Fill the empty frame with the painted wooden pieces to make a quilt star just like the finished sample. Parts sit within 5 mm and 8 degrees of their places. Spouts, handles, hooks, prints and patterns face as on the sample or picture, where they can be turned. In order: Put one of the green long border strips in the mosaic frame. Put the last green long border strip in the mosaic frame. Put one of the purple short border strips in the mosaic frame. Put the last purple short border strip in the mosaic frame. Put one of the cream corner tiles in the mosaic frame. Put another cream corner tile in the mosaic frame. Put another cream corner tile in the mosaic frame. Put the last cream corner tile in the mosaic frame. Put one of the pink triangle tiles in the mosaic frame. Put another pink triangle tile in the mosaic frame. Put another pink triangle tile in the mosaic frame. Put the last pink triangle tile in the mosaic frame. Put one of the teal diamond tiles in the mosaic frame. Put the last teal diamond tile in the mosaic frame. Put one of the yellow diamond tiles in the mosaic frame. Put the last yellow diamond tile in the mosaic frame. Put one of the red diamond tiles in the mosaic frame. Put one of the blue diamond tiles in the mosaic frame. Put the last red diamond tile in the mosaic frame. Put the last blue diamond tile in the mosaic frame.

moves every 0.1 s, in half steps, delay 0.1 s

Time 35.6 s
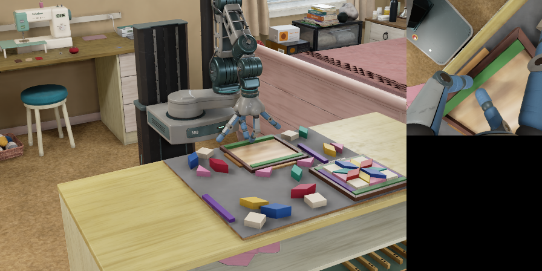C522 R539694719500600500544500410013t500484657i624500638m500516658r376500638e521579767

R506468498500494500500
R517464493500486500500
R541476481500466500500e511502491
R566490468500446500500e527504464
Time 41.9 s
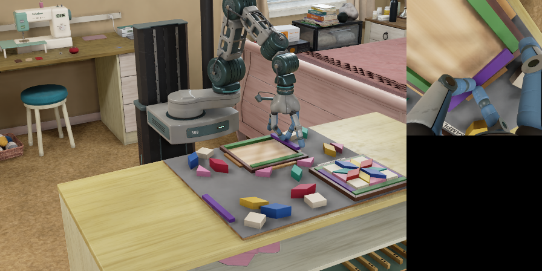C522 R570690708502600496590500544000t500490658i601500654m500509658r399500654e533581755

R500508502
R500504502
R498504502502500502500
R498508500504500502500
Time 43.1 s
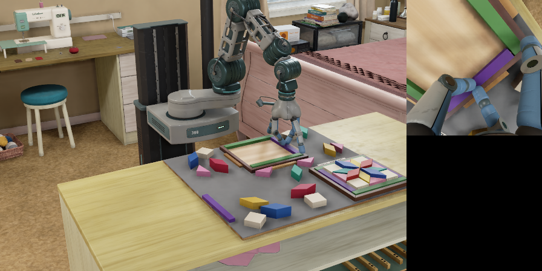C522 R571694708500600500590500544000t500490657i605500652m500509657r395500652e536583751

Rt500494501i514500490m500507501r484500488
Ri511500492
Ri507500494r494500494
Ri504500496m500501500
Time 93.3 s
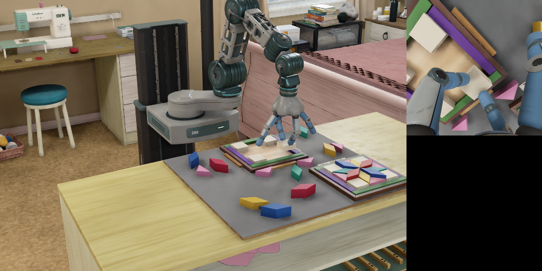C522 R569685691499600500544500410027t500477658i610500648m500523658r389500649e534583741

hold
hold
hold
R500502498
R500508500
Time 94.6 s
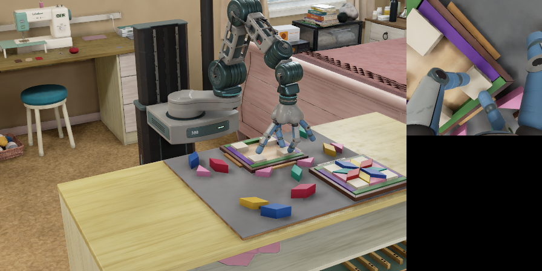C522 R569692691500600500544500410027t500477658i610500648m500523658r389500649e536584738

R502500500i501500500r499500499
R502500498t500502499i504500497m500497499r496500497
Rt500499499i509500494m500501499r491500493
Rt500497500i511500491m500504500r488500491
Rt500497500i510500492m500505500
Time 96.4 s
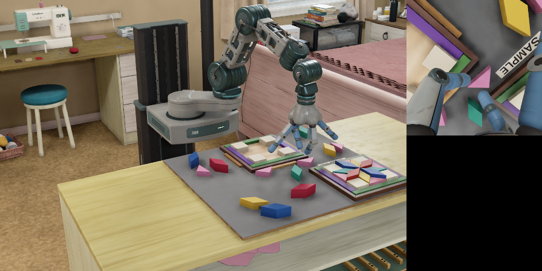C522 R583688675499600500538501407026t500478657i624500638m500523657r376500638e543589727

R513506487t500503499i499500501m500496499r501500501
R502504496t500502499i497500502m500497499r503500502
Rt500500501i501500499m500501501r499500499
Rt500499501
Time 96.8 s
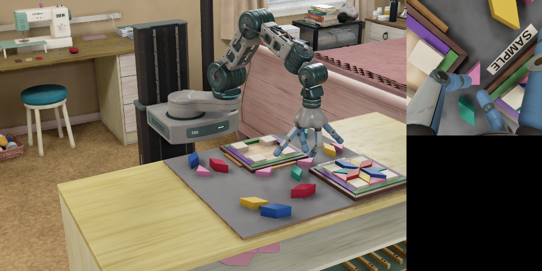C522 R585689672500600500537500407018t500481656i622500640m500518656r378500640e545592723

hold
hold
R500502500
R500508500
R500518500
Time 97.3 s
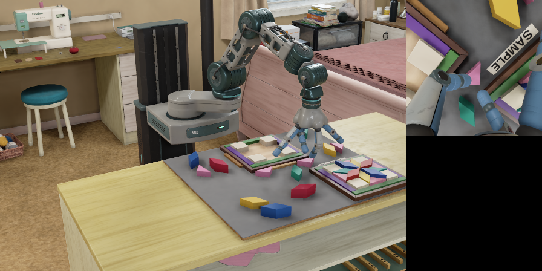C522 R585689672500600500537500407021t500480658i624500638m500520658r376500638e545592723

R500524500
R500520500
R500512500
hold
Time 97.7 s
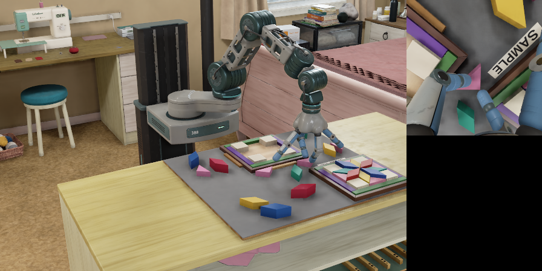C522 R585694672500600500537500407021t500480658i624500638m500520658r376500638e546593722

hold
Rt500505500m500495500
hold
Rt500505500m500494500
Rt500501500m500494500
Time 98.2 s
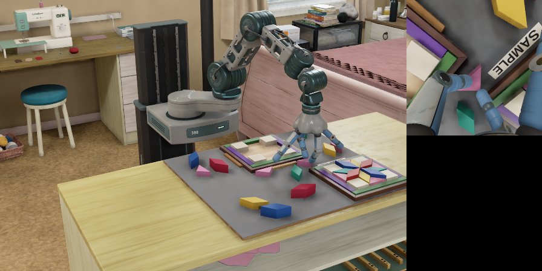C522 R585694672500600500537500407015t500483658i624500638m500517658r376500638e546593721

Rt500502499i499500501m500497498
R500502500t500506497i496500503m500492495r503500503
Rt500509495i493500506m500488493r507500506
Rt500509495i493500506m500487493
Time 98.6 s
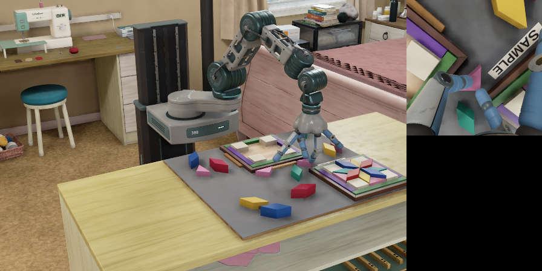C522 R585694672500600500537500407014t500484658i622500640m500516658r377500639e546593721

Ri493500505r507500505
Ri493500505r507500505
Ri493500505r507500505
Ri493500505r507500505
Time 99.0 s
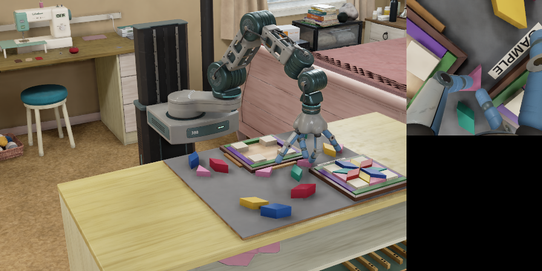C522 R585694672500600500537500407014t500484657i613500646m500517658r386500646e546593721

Ri493500505r507500505
Ri493500504r507500504
R500496500t500507496i493500504m500489494r507500504
R500486500t500506497i494500503m500490495r506500504
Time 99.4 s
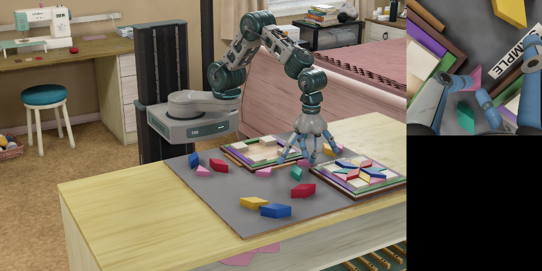C522 R585694672500600500537500407014t500484657i605500652m500517658r394500652e546593721

R500468500i495500502m500491496r505500503
R498448500t500505498i499500500m500492496r502500501e490488519
R491446509i503500499r497500498e484484527
R476462524t500504499i505500498m500493497e479478534
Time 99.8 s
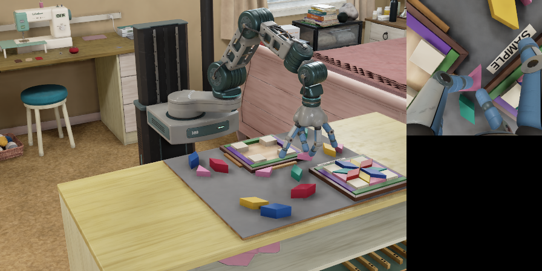C522 R585686672500600500537500407014t500484657i600500654m500517658r399500655e545592724

R455482542500498500500i505500497r495500497e470472545
R433492562500496500500i504500497m500494497r495500497e459464562
R418498579500496500500i504500497e450464576
R411498586500496500500i504500498r496500498
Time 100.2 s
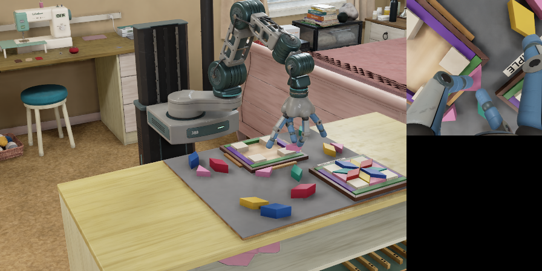C522 R574682683500600500539499408014t500484658i606500651m500517658r394500651e538586733

R409500586502496502500r497500498
R409500586502496502500
R413500584502496502500i501500499r499500499
R416500579500496502500r499500499
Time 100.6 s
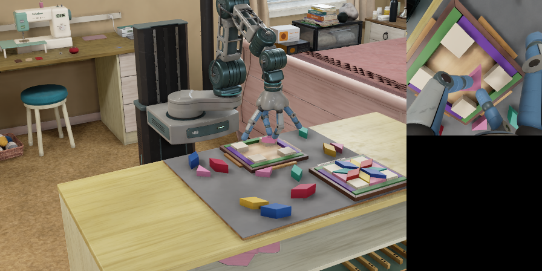C522 R555683700501600500541499409014t500484658i610500649m500517658r390500649e526580752

R431504564500496502500i501500499e478498576
R456512544e498500546
R476516524502498502500e505500516
R491516507
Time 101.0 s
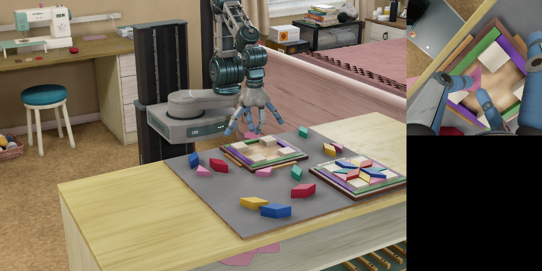C522 R543684713501600499544499410014t500484658i610500648m500517658r390500649e521579768

R498510500
R500504498500500502500
hold
hold
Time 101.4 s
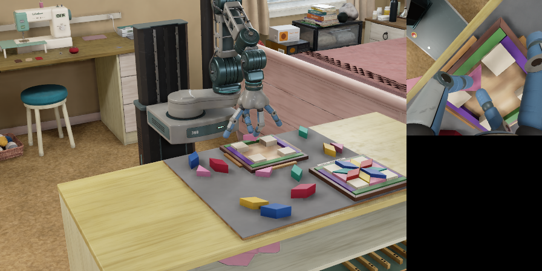C522 R542686713500600500544500410014t500484658i611500648m500517658r390500648e521579767

R500500500
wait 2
R500502500
R500508500
R500514500
R500520500
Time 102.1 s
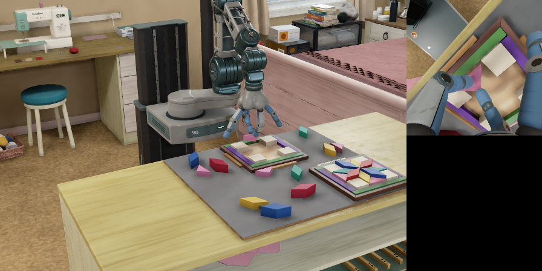C522 R542687713500600500544500410014t500484658i611500648m500517658r390500648e522579767

R500524500
R500522502e509506491
R500516500
R498508502
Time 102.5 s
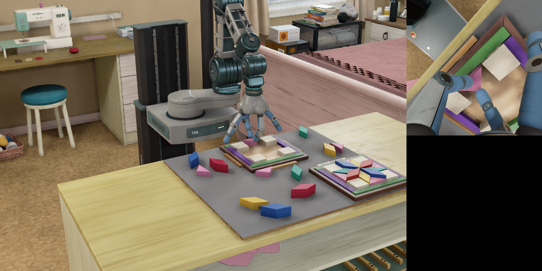C522 R542691713500600500544500410014t500484658i611500648m500517658r390500648e523579764

R498504500
hold
Ri501500499r499500499
Rt500502499i504500497m500496498r496500497
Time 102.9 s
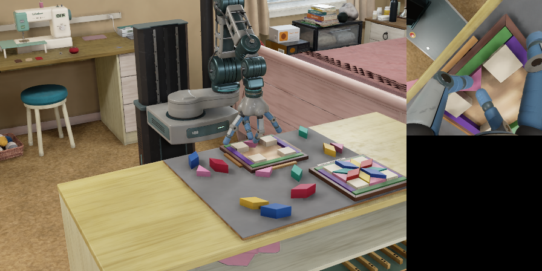C522 R542693713500600500544500410014t500484658i611500648m500517658r390500648e523579764

Rt500498499i509500494m500500499r491500494
Rt500496500i512500491m500503500r491500493
Rt500496500m500504500r491500493
Ri505500495r494500495
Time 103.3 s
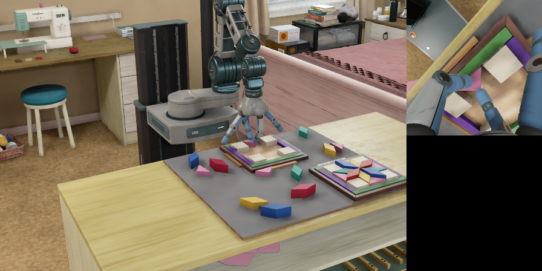C522 R542693713500600500544500410016t500483657i619500643m500517657r382500643e523580764

hold
hold
hold
R500492500
R500482498
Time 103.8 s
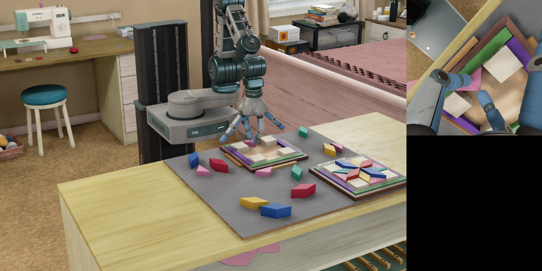C522 R542693713500600500544500410022t500480658i624500638m500521658r376500638e523580764

R501476488
R502476472
R505484439
R508494409
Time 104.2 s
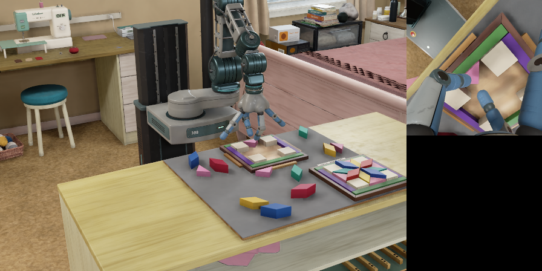C522 R542688711500600500544500410022t500480658i624500638m500521658r376500638e523579764

R513500389500498500500e524520410
R514502382
R512500383
R512500377498498498500
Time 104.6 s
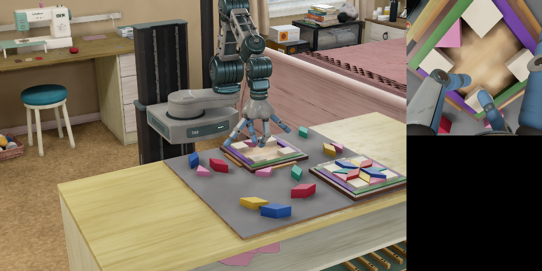C522 R545687689500600501545501411022t500480658i624500638m500521658r376500638e528583747

R512502379
R511500389500498500500
R509502411500498500500
R507506435
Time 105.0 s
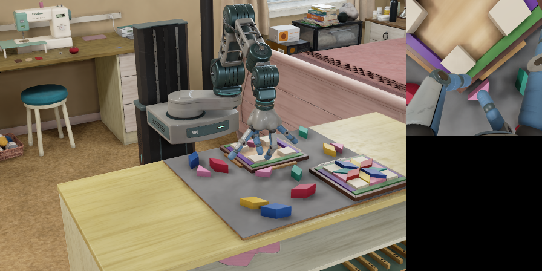C522 R548687665500600501546501411022t500480658i624500638m500521658r376500638e531589726

R505508467
R503506488
R500504498
hold
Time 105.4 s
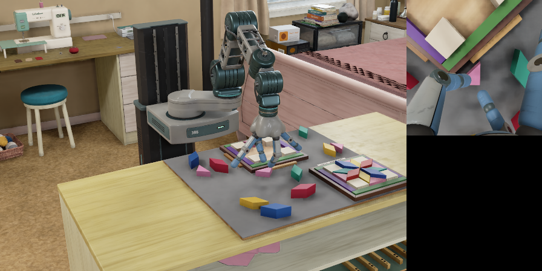C522 R549689656500600501546501411022t500480658i624500638m500521658r376500638e532592718

hold
R500500500
hold
R500502500
R500506500
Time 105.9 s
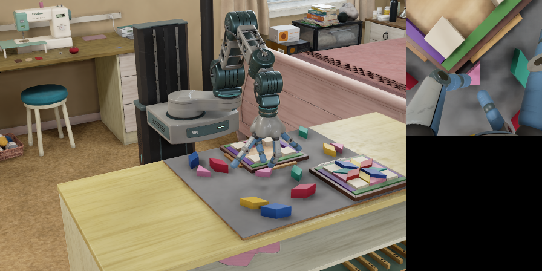C522 R549689655500600500546500411022t500480658i624500638m500521658r376500638e532592718

R500514500
R500522500
R500522500
R500516500
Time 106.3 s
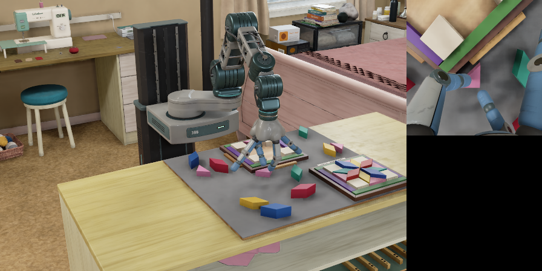C522 R549692655500600500546500411022t500480658i624500638m500521658r376500638e532593717

R500508500
hold
hold
R500500500t500505500m500495500
hold
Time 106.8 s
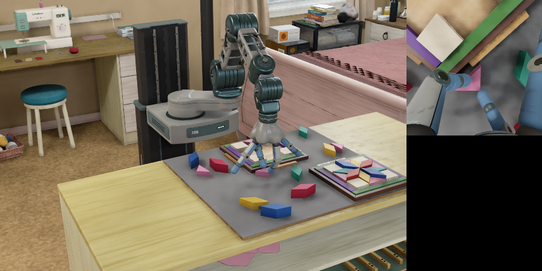C522 R549694656500600500546500411022t500480658i624500638m500520658r376500638e532594716

Rt500505500m500495500
R500502500t500506500m500494500
Rt500502499m500498499
Rt500504497i499500501m500493496r501500501
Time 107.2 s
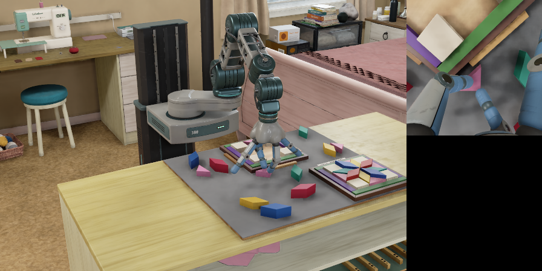C522 R549694656500600500546500411013t500484659i624500638m500517659r376500638e532594716

Rt500507495i496500504m500489493r504500504
Rt500509495i493500506m500487493r507500506
Ri493500506r507500506
Ri493500505r507500505
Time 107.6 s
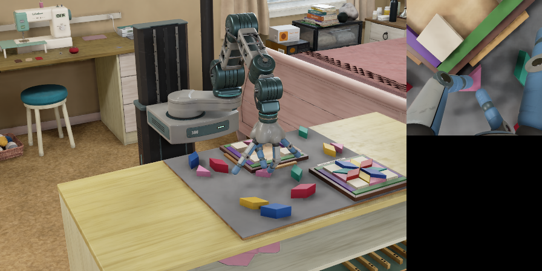C522 R549694656500600500546500411014t500484658i619500642m500517658r381500642e532594716

Ri493500505r507500505
Ri493500505r507500505
Ri493500505r507500505
Ri493500505r507500505
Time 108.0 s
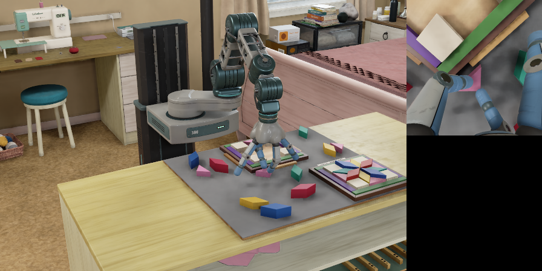C522 R549694656500600500546500411014t500484658i611500649m500517658r389500649e532594716

R498496500t500508497i494500504m500489495r506500504
R498488500t500507497i497500502m500491496r503500502
R500472500t500506497i501500499r499500499
R500452500t500505497m500492496r497500498
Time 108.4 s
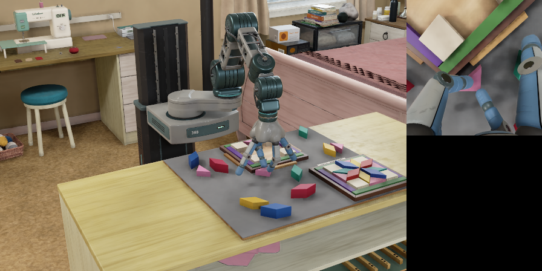C522 R548692656500600500546500411014t500484658i605500653m500517658r395500653e532593716

R498446504500494500500t500504498i503500498m500493497
R495460512500482500500i501500499
R490478527500466500500r498500499
R484490544500446500500i501500499r498500498e492486543
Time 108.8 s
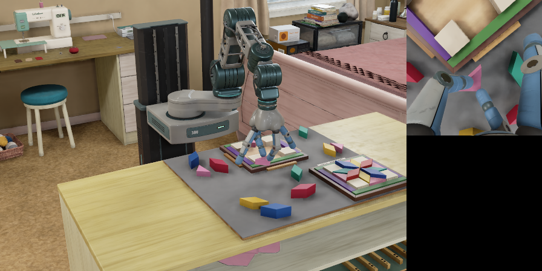C522 R548683657500600500554500416014t500484657i607500651m500517658r392500651e531590720

R479498556500432500500m500494497r496500497
R475500562500424500500i502500499r496500497
R475500562500422500500i502500499r500500499
R475500564500420502500
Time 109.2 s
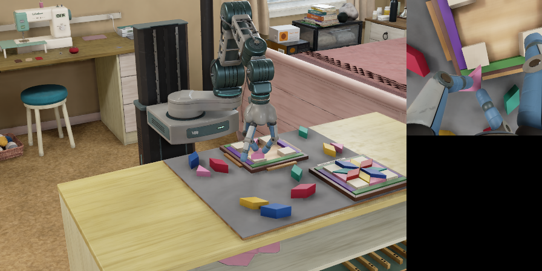C522 R543683669501600499588499452014t500484657i609500650m500517658r388500648e528586731

R475500564502420502500i501500499r501500501
R475500562502420502500i501500499
R477500560502424502500r499500500
R479500556500430500500
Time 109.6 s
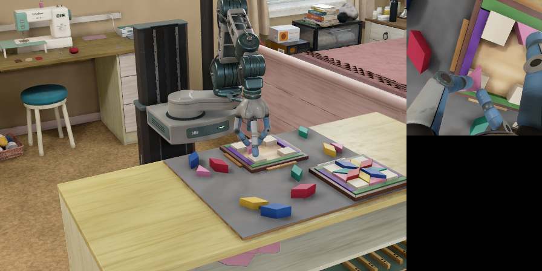C522 R538683682500600500600500508014t500484657i610500649m500517658r389500649e525582742

R484504546500444500500
R488512529500464502500
R493516515502480502500
R496514504
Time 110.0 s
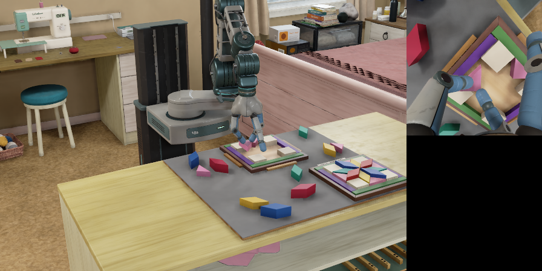C522 R535684691500600500591500542014t500484657i611500648m500517658r389500649e524580750

R498510500
hold
hold
hold
R500500498
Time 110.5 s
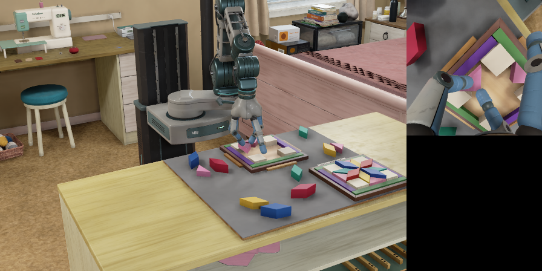C522 R535686691500600500590500544014t500484657i611500648m500517658r389500649e524580749

R502502498
R502508500
R500514500
R500520500
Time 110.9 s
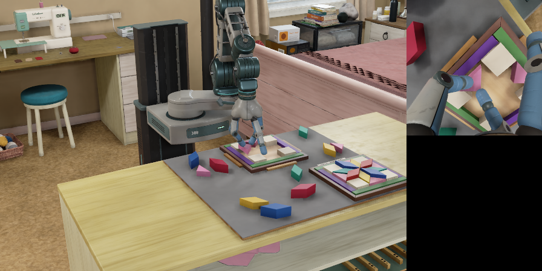C522 R535687691500600500590500544014t500484657i611500648m500517658r389500649e524580749

R500524500
R500522500
R498516500
R498510500
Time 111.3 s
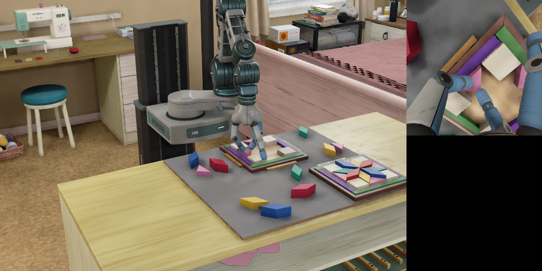C522 R535692691500600501590500544014t500484657i611500648m500517658r389500649e525581746

hold
R498502498
Rt500503499i501500499r499500499
Rt500502499i504500497m500496498r496500497
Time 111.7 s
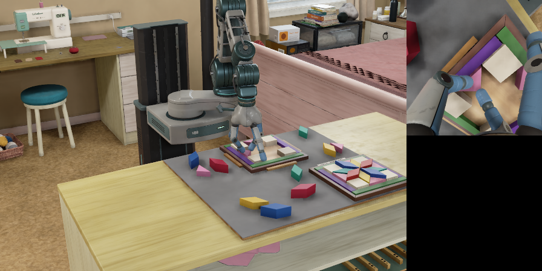C522 R535693691500600500590500544014t500484657i611500648m500517658r389500649e525581745

Rt500498499i509500493m500500499r491500493
Rt500496500i512500491m500503500r489500491
Rt500496500i510500492r491500492
Rm500504501
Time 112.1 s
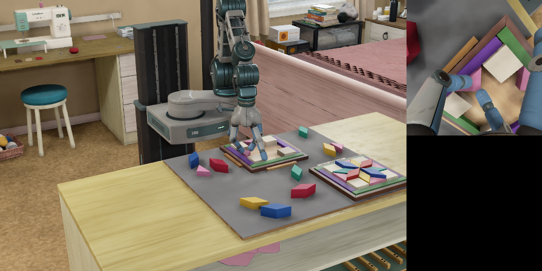C522 R534693691500600500590500544017t500482657i621500641m500518657r380500641e525581745

hold
Rm500503500
hold
hold
